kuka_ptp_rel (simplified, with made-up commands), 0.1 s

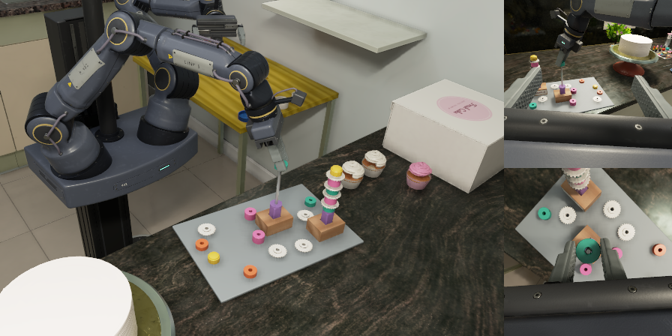R joints -53 58 -50 53 30 66 158, 609 88 202, 33 23 -92, 58 -81 0, 29. L joints 3 -60 -17 137 46 53 100, 249 215 351, 82 -56 -7, -57 -82 -1, 110. Torso joints 533. Camera 1161 -596 786, -56 60 -57, 70 71 6

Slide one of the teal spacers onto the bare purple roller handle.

R: PTP_REL {A1 -0.37, A2 -0.24, A3 0.04, A4 1.14, A5 0.11, A6 -1.16, A7 -0.31}
R: GRIP(1.1)
